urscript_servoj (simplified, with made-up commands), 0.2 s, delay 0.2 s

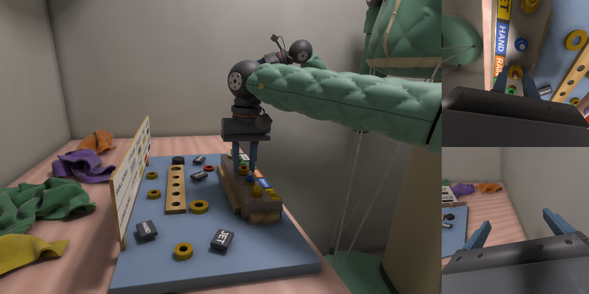R joints -6 8 -24 141 -26 -70 5, 594 -126 300, 93 -6 -37, 7 -94 34, 110. L joints 12 50 -29 116 49 -96 142, 589 365 84, 0 0 -100, 97 24 0, 29. Torso joints 886. Camera 577 941 322, 11 -94 -31, -99 -12 1
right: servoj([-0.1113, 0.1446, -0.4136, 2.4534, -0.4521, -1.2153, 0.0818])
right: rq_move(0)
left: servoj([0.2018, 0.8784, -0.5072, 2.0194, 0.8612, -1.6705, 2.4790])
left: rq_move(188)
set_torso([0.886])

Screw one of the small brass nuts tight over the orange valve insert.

right: servoj([-0.1112, 0.1450, -0.4129, 2.4527, -0.4511, -1.2148, 0.0820])
left: servoj([0.3115, 0.9759, -0.6785, 2.0193, 0.9343, -1.5733, 1.6683])
left: rq_move(204)
